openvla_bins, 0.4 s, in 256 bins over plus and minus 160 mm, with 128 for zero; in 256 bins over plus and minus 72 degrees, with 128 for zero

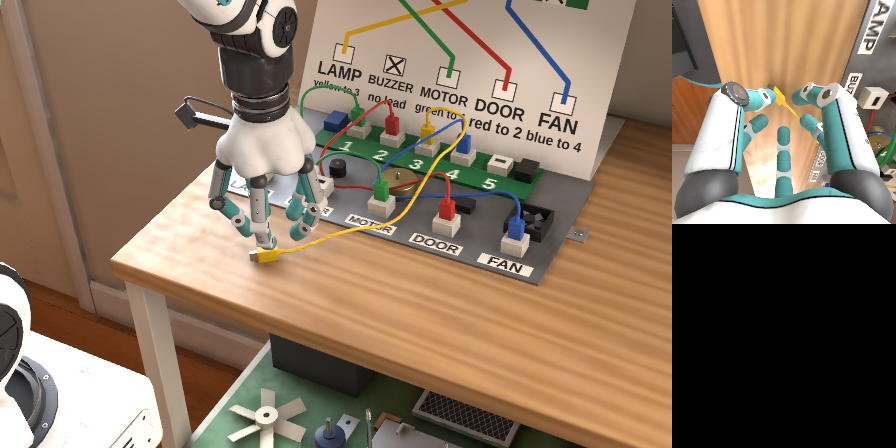R -71 -3 1155, 4 79 62, 98 -14 11, 42, tips 0 -29 147, 27 -9 146, 17 24 147, -17 23 147, -28 -9 147. Base. Camera 1583, -4 -78 -62

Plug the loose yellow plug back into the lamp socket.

126 129 133 129 135 133 68 128 128 128 128 128 128 128 128 128 128 128 128 128 128 128 128 128 128
